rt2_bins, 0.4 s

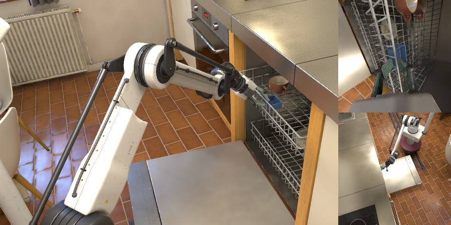R 964 0 624, 57 -43 -70, 55 -42 72, 13. Base. Camera -145 -529 1418, 59 59 -56, 64 -76 -12

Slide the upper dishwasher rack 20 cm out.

0 87 159 128 128 128 128 255 128 128 128
